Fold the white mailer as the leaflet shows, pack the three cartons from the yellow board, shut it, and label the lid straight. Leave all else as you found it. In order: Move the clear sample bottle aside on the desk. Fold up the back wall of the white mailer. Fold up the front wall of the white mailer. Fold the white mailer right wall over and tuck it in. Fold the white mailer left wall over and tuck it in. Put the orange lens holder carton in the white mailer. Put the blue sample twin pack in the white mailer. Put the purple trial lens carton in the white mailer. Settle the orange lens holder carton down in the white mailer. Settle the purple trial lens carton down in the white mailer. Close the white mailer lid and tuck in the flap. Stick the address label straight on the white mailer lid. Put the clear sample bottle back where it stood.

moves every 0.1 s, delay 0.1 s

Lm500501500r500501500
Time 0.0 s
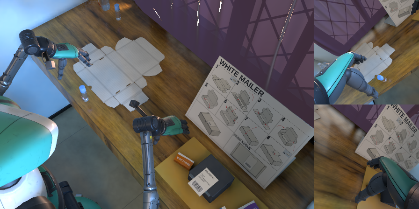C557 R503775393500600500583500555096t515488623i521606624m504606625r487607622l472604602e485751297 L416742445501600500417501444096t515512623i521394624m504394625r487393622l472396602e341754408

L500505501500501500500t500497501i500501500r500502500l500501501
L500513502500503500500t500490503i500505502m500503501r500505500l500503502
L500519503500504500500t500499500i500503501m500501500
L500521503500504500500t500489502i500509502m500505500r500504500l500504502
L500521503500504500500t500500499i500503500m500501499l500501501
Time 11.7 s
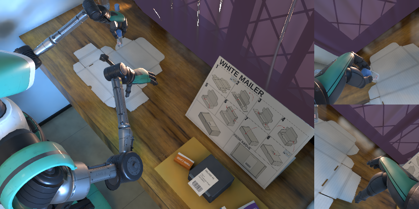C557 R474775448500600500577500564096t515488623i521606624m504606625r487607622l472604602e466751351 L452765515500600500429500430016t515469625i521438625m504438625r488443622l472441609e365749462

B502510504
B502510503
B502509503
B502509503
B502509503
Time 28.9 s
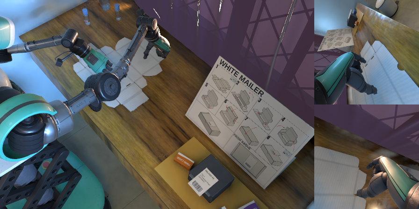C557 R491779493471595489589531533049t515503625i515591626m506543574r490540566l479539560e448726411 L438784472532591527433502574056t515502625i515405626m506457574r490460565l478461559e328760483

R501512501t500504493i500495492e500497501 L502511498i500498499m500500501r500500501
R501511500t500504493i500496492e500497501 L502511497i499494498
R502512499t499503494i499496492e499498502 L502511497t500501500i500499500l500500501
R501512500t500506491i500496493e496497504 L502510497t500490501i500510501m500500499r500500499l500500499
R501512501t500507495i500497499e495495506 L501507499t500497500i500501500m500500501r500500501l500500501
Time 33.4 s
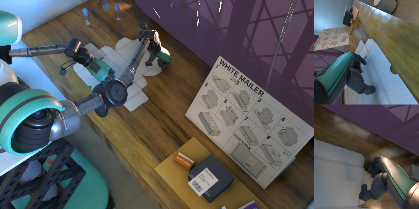C557 R492796493471595489589531534029t516516607i516577608m506544574r490540566l479539560e453735411 L440794471533590529433501574049t512498624i514410625m506456574r490460566l478461560e329764483

Li502499501
Lt505498500
Lt505497501
R502501502 Lt505497501
Li502499500
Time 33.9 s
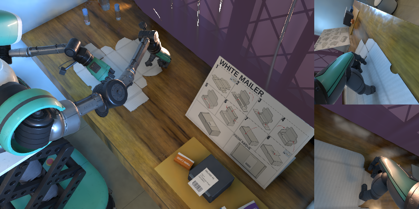C557 R492796493471595489589531533029t516516607i516577608m506544574r490540566l479539560e453735411 L440794471533590528433502574049t513498624i514410626m506456574r490460566l478461560e328764484

Lt506497501
hold
hold
R501503501 Lt506497501
R502504501 Li502498500
Lt507496500
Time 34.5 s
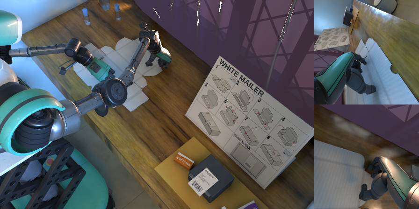C557 R493797493471595489589531533029t516516607i516577608m506544574r490540566l479539560e453735411 L440793471533590529433501574049t514497624i515410625m506456574r490460566l478461560e329764484

hold
Ri500501500 L500510501
Li502499501
R500501500 Lt507496501
R497501499 L501513501
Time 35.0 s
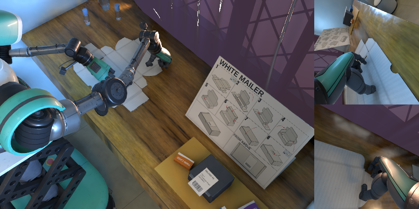C557 R493797493471595489589531533029t516516607i516577607m506544574r490540566l479539560e453735411 L440793471533590528433501574049t514497624i515410626m506456574r490460566l478461560e328764484

R494500498 L501516501
R493501498 L502519502t505495501i501498500
R493502497 L502522503t502492501i500502500m500500499r500500499l500500499
R492502498 Lt502487500i501507500m500500497r500500497l501500497
R492503497i500496500 L502522504i501507500
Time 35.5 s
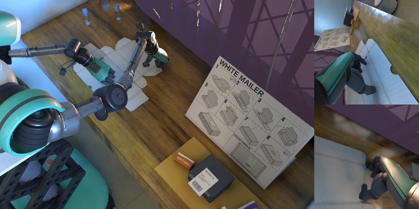C557 R489796492472595490589530534032t516516607i516582608m506544574r490540566l479539560e454738408 L440794470534590528433502574050t513499624i514412626m506456573r490460565l478461559e329764483

R494505498 Lt503489501i502504501m500500497r500500497
Ri501489499 Lt504491501i502502501m500500497r500500497l501500498
Ri501486499 Lt505494501i502500500m500500497l500499498
R498505499i501484498 Lt505495501i502499500r500499498
R497502499i501483498 Lr500499500l500499500
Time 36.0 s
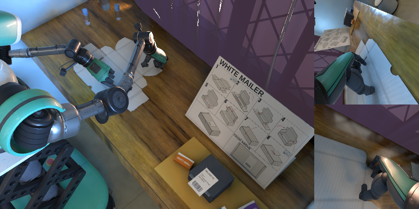C557 R488796492473596490589529534034t516516607i516587608m506544574r490540566l479539560e454740406 L441794470534590528433502574048t510498623i513413625m506456568r490460561l479460555e328764483

R497498499i501481497 Lt505496501i502498501m500500501r500499501l500500501
R497494499500501502500i501480496 Lm500500502r500500502l500500502
R496490498501501503500i502478496 Lm500500503
R494488496501501504500i502477495 Lt505497501r500500502
R493487495501502505500i503477494 Lm500500502l500501501
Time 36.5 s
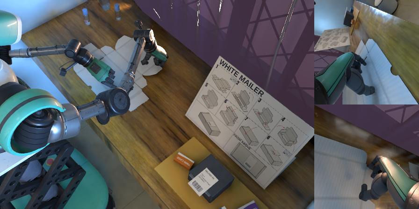C557 R488791492471596492589529534033t516516607i515585609m506544574r490540566l479539560e456740405 L441794470534590528433502574048t510499623i513413625m506456570r490459562l479460557e328764483

R491486494501502505500i503476494 Li502497500
R490488493500501505500i503476494
R490495495i503478495 Lm500500501r500500501l501500501
hold
Ri501489499
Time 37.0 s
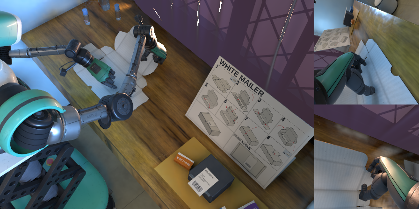C557 R486783489467594496589533533023t516516607i518565603m506544574r490540566l479539560e458740401 L441794470534590528433502574049t510499623i513414625m506456572r490459564l479461558e329764483

Ri498510504
R503502502i497516505
Ri498515504
R503502503
R504503503
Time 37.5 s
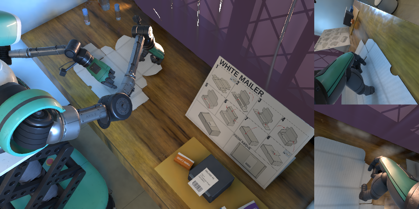C557 R484784489466594495588534533028t516516607i516575607m506544574r490540566l479539560e458741401 L441794470534590529433502574048t510498623i512412625m506456573r490459564l479461558e329764483

R504504503i500501500
hold
hold
R505503503
R516505508501500499500
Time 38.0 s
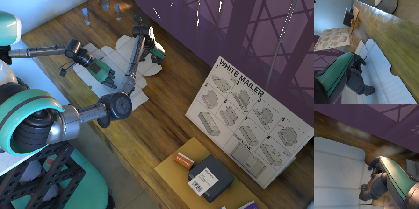C557 R485784489466594495588534533029t516516607i516577607m506544574r490540566l479539560e458741402 L441794470534590529433502574048t510498623i512413625m506456573r490459564l479461558e329764483

R526509514501500498500
R523518513501500498500
R513526508
R503529502
R497525500
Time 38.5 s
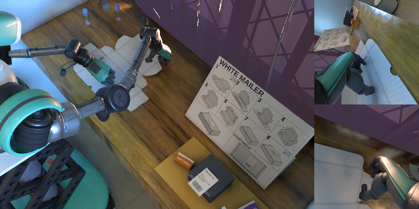C557 R493791493468595496589531533029t516516607i516577607m506544574r490540566l479539560e456737407 L441794470534590529433502574048t510498623i512413625m506456573r490459564l479461558e329764483

R492517498
R490508498
R493504499
R499502500
R500496500
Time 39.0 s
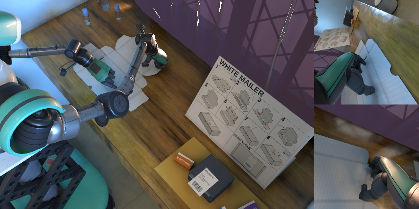C557 R488796492469595497589530534030t516516607i516578608m506544574r490540566l479539560e455742404 L441794470534590529433502574048t510498623i513413625m506456573r490459564l479461558e329764483

R500489500500501503500
R500484500501501504500i499499500
R501485500501501504500e507495496
R501491501
Ri500499500
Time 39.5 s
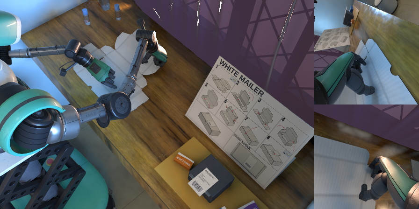C557 R487789491465594498588534533029t516516607i516578608m506544574r490540566l479539560e457741403 L441794470534590529433502574048t510498623i512413625m506456573r490459564l479461558e329764483

hold
hold
Ri500499499
hold
hold
Ri500499500
R501503502
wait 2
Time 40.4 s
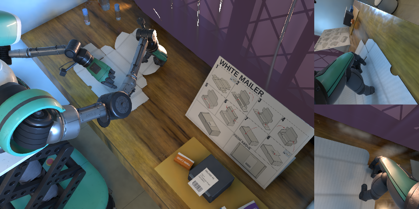C557 R487788491465594498588534533029t516516607i516577608m506544574r490540566l479539560e457740403 L441794470534590529433502574048t510498623i513413625m506456573r490459564l479461558e329764483

R498490497501496501500
R494478492502492503500i500499499
R492475488502488502500
R491479487502484500500t499498502i499501501
R492482486503482499500i499501502
